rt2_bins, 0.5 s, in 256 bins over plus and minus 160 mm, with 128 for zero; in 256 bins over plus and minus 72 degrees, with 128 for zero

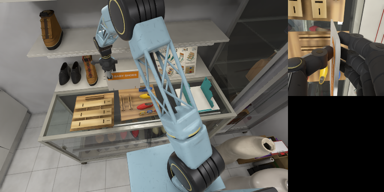R 755 286 1173, 8 4 -100, 100 -6 8, 0, tips 0 -15 175, 30 9 177, 0 9 178, -30 9 178. Base. Head -12 53. Camera 13 188 1870, 58 -12 -80, -20 -98 0

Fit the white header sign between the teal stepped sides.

0 117 34 149 128 127 128 255 128 128 128 128 128 128 128 128 128 128 128 128 128 128 128 128 128
